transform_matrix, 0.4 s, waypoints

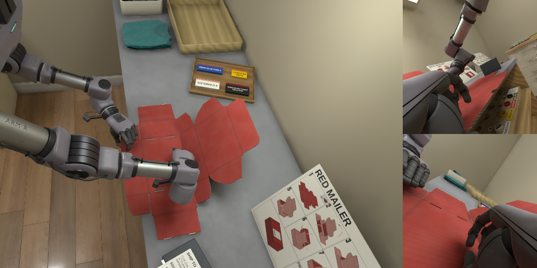R 491 1 9, -6 40 -91, 9 91 40, 0, tips 16 37 108, 22 58 110, 5 43 74, -11 40 66, -27 38 59. L 305 57 -1, 31 -54 -78, -61 52 -60, 29, tips 16 -16 108, 24 -76 110, 5 -43 74, -11 -40 66, -27 -37 59. Base. Camera 447 -576 986, 12 59 -80, 99 -3 12
right matrix: -0.994 0.091 -0.062 0.491 0.058 0.914 0.402 0.001 0.093 0.396 -0.914 0.009; gripper: 0.000; thumb: 0.016 0.037 0.108; index: 0.022 0.058 0.110; middle: 0.005 0.043 0.074; ring: -0.011 0.040 0.066; little: -0.027 0.038 0.059
left matrix: -0.733 -0.607 0.305 0.305 -0.658 0.521 -0.544 0.057 0.171 -0.599 -0.782 -0.001; gripper: 0.029; thumb: 0.016 -0.016 0.108; index: 0.024 -0.076 0.110; middle: 0.005 -0.043 0.074; ring: -0.011 -0.040 0.066; little: -0.027 -0.037 0.059
base: 0.000 0.000 0.000

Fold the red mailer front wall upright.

right matrix: -0.995 0.076 -0.067 0.484 0.040 0.902 0.429 0.000 0.093 0.425 -0.901 0.001; gripper: 0.015; thumb: 0.004 0.020 0.112; index: 0.021 0.058 0.110; ring: -0.011 0.040 0.065
left matrix: -0.697 -0.695 0.177 0.320 -0.654 0.515 -0.554 0.060 0.294 -0.502 -0.814 0.038; index: 0.024 -0.077 0.110; ring: -0.011 -0.040 0.067
